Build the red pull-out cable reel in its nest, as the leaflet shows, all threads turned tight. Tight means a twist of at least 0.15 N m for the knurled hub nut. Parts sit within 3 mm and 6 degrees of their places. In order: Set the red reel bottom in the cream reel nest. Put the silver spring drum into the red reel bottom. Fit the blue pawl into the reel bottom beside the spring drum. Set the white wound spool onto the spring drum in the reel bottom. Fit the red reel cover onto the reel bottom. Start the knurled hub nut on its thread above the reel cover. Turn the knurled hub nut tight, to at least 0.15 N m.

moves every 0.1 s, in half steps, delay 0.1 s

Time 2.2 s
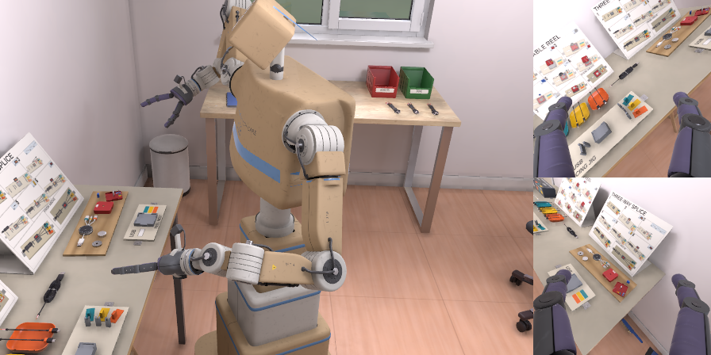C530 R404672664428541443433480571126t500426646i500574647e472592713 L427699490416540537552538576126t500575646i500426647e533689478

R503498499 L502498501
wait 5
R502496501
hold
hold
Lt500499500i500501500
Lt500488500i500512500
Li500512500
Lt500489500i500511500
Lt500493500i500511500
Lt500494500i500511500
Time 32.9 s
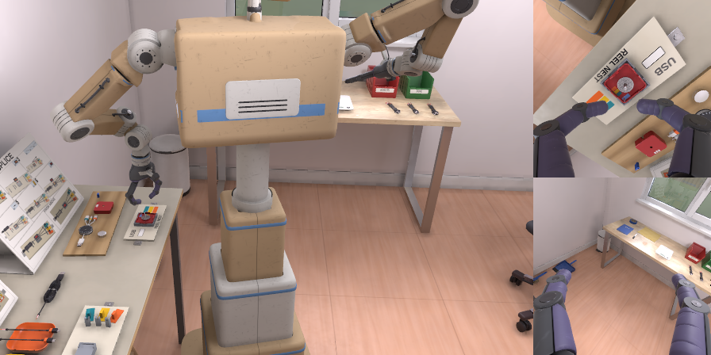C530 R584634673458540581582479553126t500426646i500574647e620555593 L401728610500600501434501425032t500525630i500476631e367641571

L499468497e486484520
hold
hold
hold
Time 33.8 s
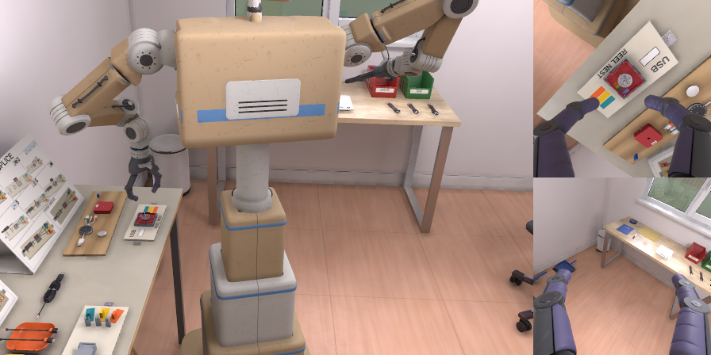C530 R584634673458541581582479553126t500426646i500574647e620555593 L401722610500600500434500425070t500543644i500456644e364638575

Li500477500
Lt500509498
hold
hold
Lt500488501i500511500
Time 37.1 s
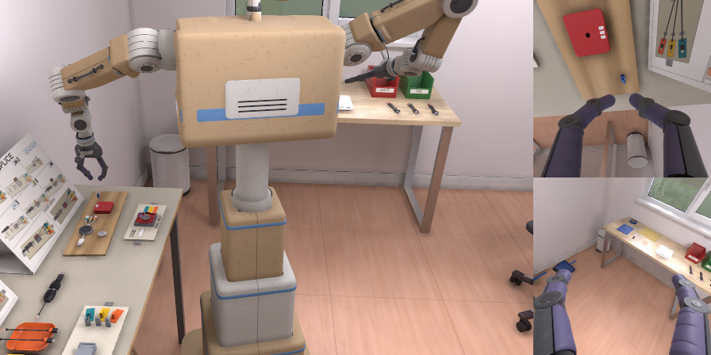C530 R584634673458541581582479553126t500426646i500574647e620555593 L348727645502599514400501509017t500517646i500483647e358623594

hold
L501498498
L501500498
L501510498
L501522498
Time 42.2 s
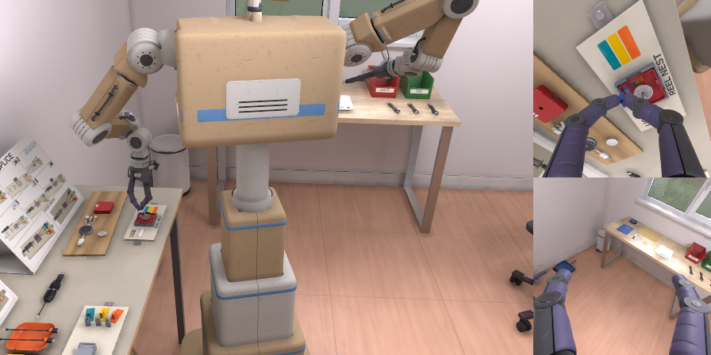C530 R584634673458541581582480553126t500426646i500574647e620555593 L394737615493599487588500453003t500509646i500490646e376648580

L501498498
hold
hold
L498500499
L498502499501498498500
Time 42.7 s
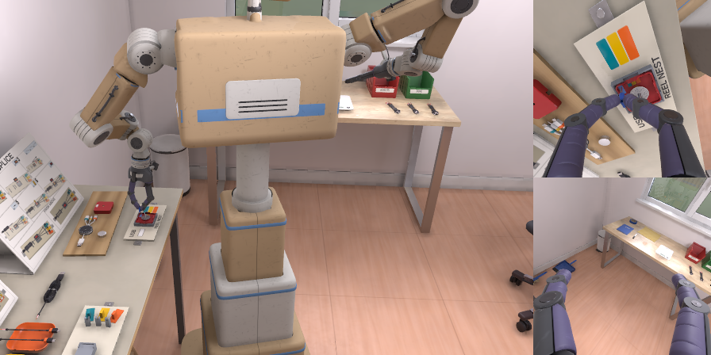C530 R584634673458541581582480553126t500426646i500574647e620555593 L395737615494599487590500457003t500509646i500490646e376649580

L500504500
L498504499
L498504499
L499504497
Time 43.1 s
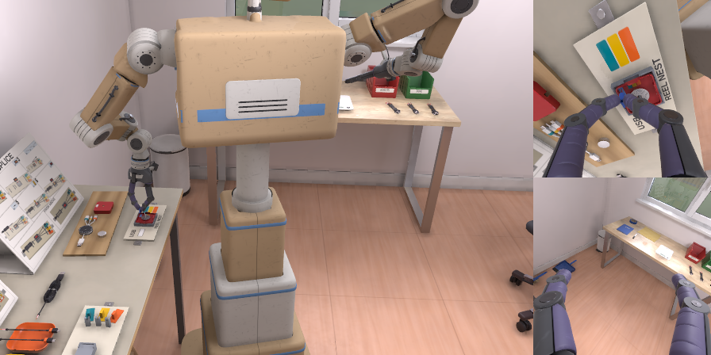C530 R584634673458541581582480553126t500426646i500574647e620555593 L395738615495599487591499458003t500509646i500490646e376649580

L501506498
L501508498
L499508497
L499508497
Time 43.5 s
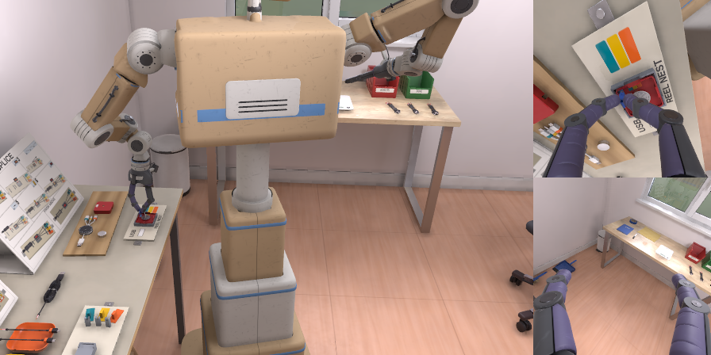C530 R584634673458541581582480553126t500426646i500574647e620555593 L395740615495599487591499458003t500509646i500490646e377649580

L499506497
hold
hold
hold
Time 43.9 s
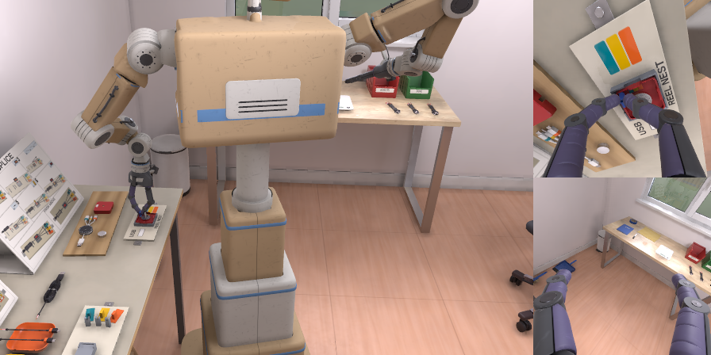C530 R584634673458541581582479553126t500426646i500574647e620555593 L395741615495599487591499458003t500509646i500490646e377650580

Lt500496498i500507497
Lt500499500i500501500
Lt500502500i500498500
Lt500504500i500496500
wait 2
Lt500502500
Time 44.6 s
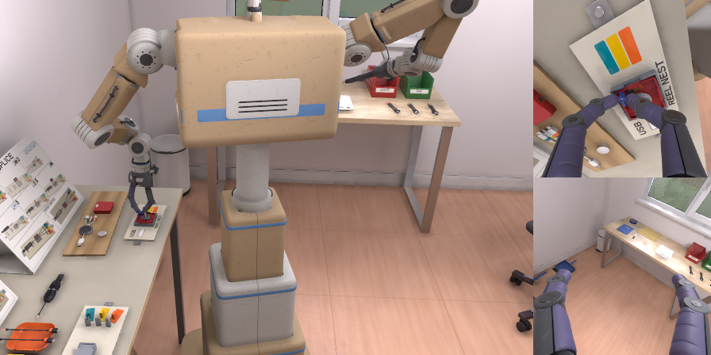C530 R584634673458541581582480553126t500426646i500574647e620555593 L395741615495599487591499458010t500513646i500487647e377650580

hold
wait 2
L499482497
L497466497502500501500
L487458490507494498500
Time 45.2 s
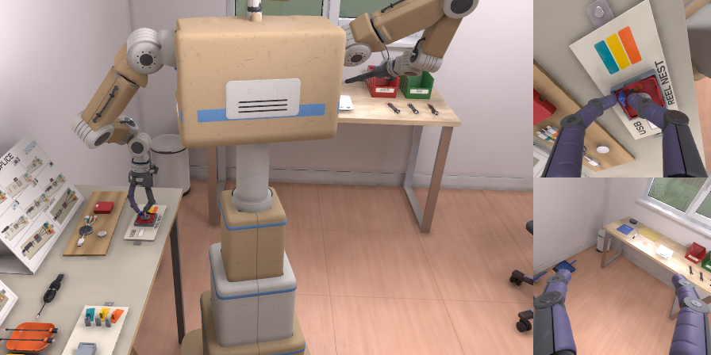C530 R584634673458541581582480553126t500426646i500574647e620555593 L395740615495599487591499458013t500515646i500486647e377649580

L477462482513486494500
L459476467523476490500
L444490457533468487500
L431498452541464488500
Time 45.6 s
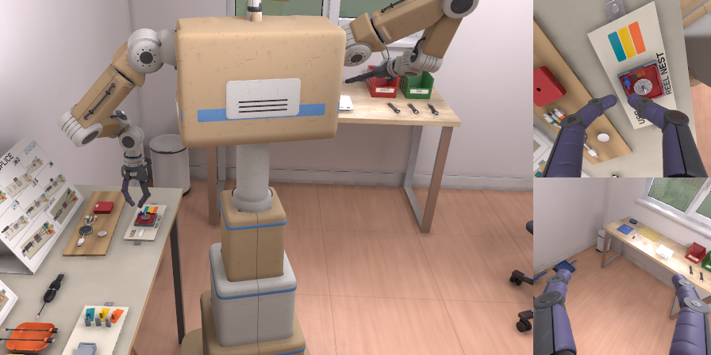C530 R584634673458541581582480553126t500426646i500574647e620555593 L391733612499600496594500467013t500515646i500486647e370643569

L426498452546462492500
L425498451549462496500
L423498450549462500500
L422504448548462504500
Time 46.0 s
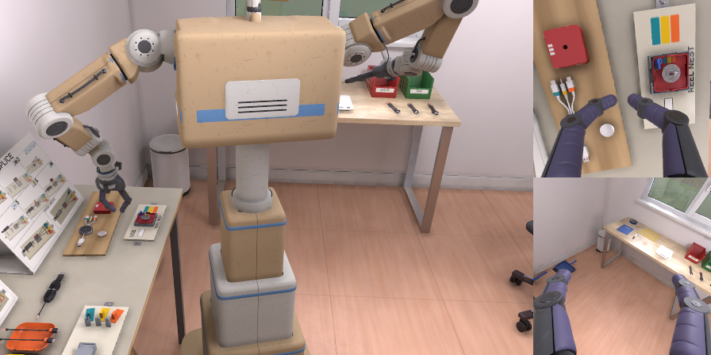C530 R584633673458540581582479553126t500426646i500574647e620555593 L377733603503597525600499493013t500515646i500486647e362626546

L423510449547462506500
L432520450544464509500
L442526456539468511500
L459524467529474509500
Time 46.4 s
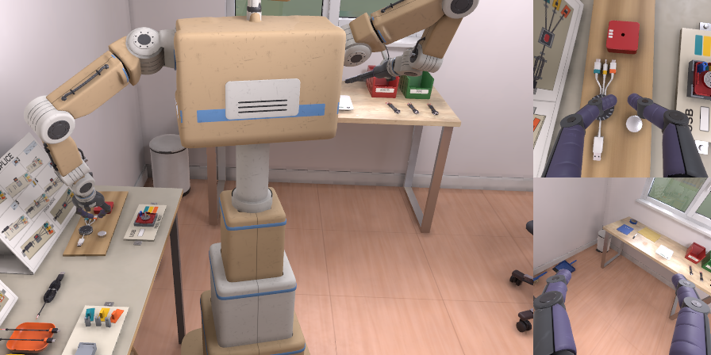C530 R584633673458540581582479553126t500426646i500574647e620555593 L361735594490584554598499519013t500515646i500486647e371625532

L474518479519482507500
L488508491
hold
hold
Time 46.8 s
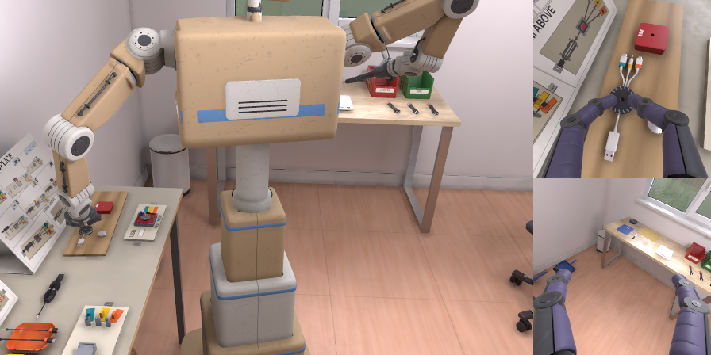C530 R584633673458540581582479553126t500426646i500574647e620555593 L355738589479574564595500531013t500515646i500486647e380633529

hold
L500500500
hold
L500502500t500512500i500488500
L499506502t500520500i500479500
L498514506t500518500i500481500
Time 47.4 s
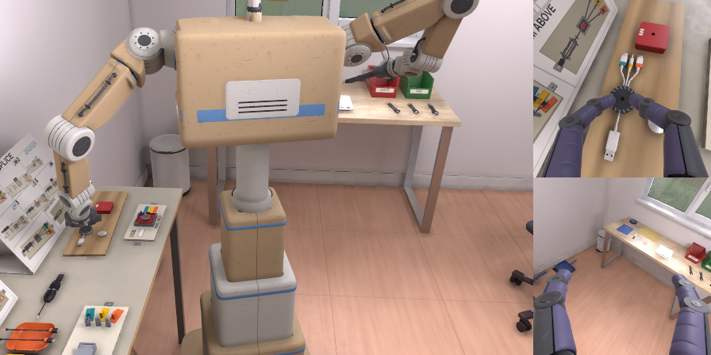C530 R584633673458540581582479553126t500426646i500574647e620555593 L355739589479574563595500532024t500521646i500481647e381633529

L496520509
L499522508
L500518506
L499514504
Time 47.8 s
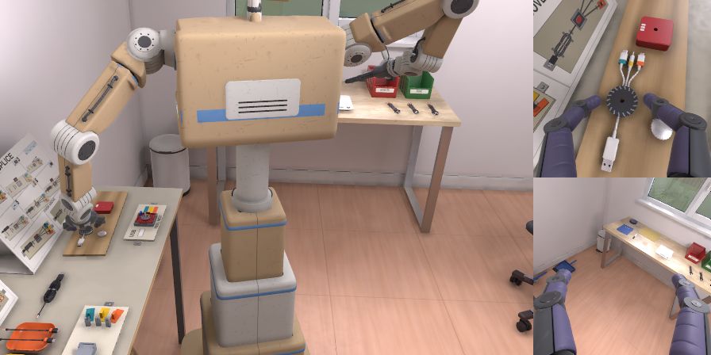C530 R584633673458540581582479553126t500426646i500574647e620555593 L355743591479574563595500532053t500535646i500465647e382637531

L499508502
L500504500
hold
hold
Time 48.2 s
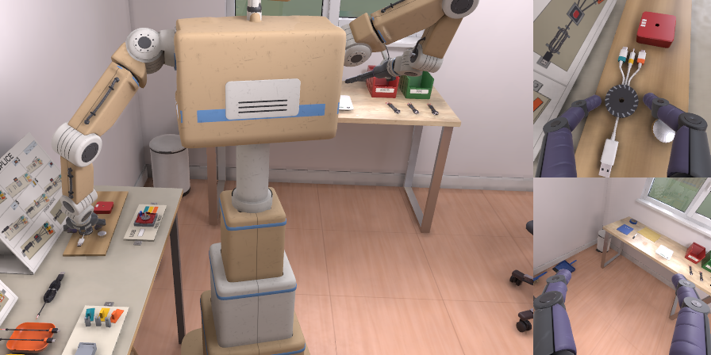C530 R584633673458540581582479553126t500426646i500574647e620555593 L355745591479574563595500532054t500535646i500465647e383639533

Lt500495500i500505500
hold
Lt500495500i500505500
Lt500495500i500505500
Lt500495500i500505500
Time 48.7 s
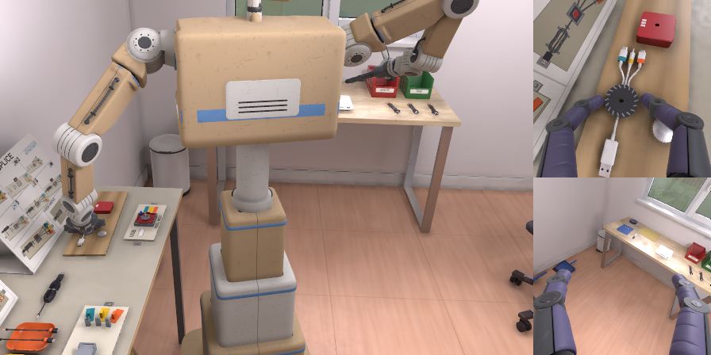C530 R584633673458540581582479553126t500426646i500574647e620555593 L355745591479574563595500532046t500531646i500469647e383639533

Lt500495500i500506500
Lt500494500i500506500
Lt500498499i500503499
Lt500494498i500509497
Lt500491497i500514496
L500496500t500494498i500508498
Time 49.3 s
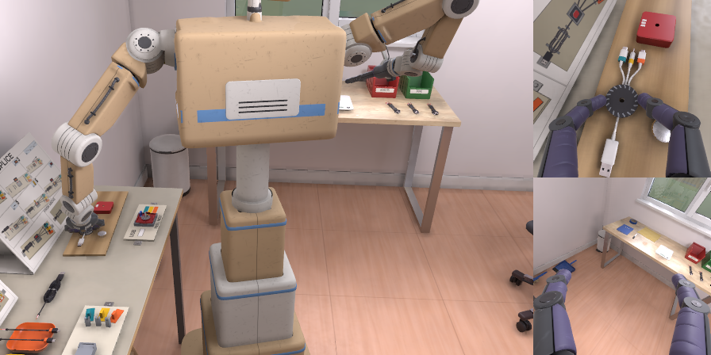C530 R584634673458540581582479553126t500426646i500574647e620555593 L355745591479574563595500532039t500528646i500472647e383639533

L502482501
L507464505t500495499i500506499e481470484
L522448509e477456476
L541446516500502500500
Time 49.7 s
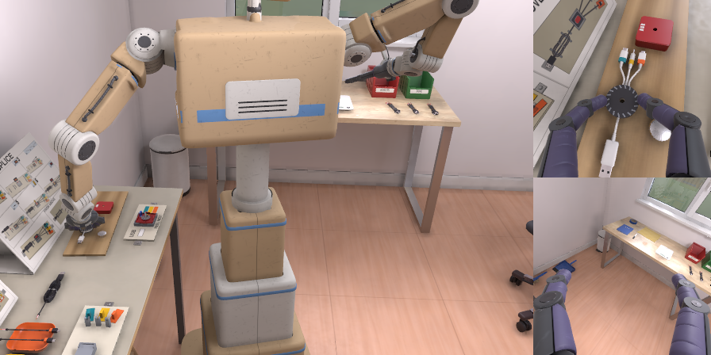C530 R584633673458540581582479553126t500426646i500574647e620555593 L355742591478574563595500532038t500528646i500473647e381636531

L565458525503504499500i500508498
L580480531503504499500t500494499i500509498
L592492534500504500500t500493498i500511497
L595496537500506500500t500492498i500512497
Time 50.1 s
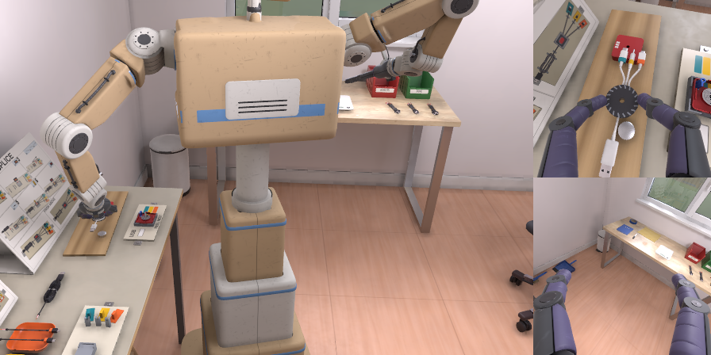C530 R584633673458540581582479553126t500426646i500574647e620555593 L368734596480574564595500530038t500528646i500473647e381631527

L599500539501506498500t500495499i500508498
L595502537503506499500i500507498e540534503
L585504535502506501500
L575506529500506500500
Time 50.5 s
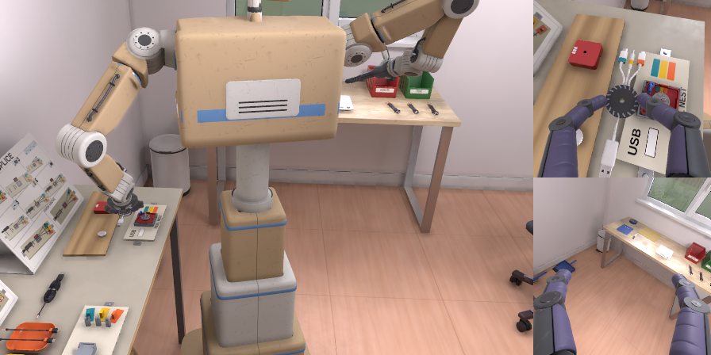C530 R584634673458540581582479553126t500426646i500574647e620555593 L387734604482574565596500527038t500528646i500473647e389637526

L554504521
L532502512
L515500506
L504500501
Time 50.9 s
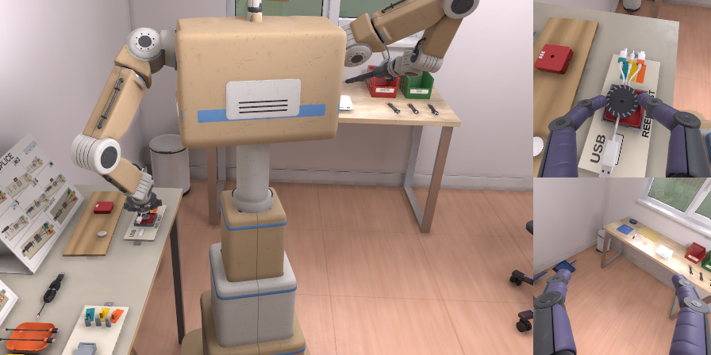C530 R584634673458540581582479553126t500426646i500574647e620555593 L400735608484574565597500524038t500528646i500473646e396642527

hold
hold
hold
hold
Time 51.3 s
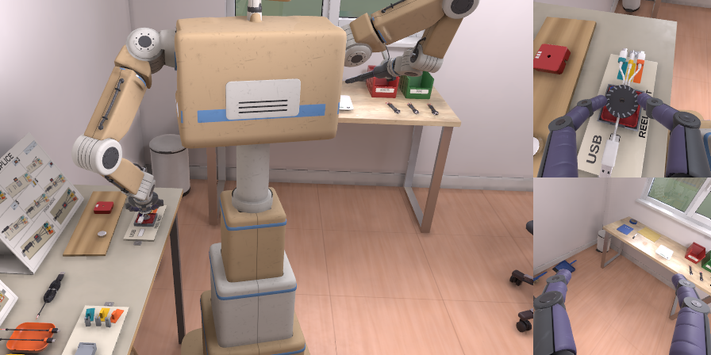C530 R584634673458540581582479553126t500426646i500574647e620555593 L400735609484574565597500524038t500528646i500473646e397643527

hold
L497500501
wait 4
L498502499500502500500
L498504499500504500500
L498504499
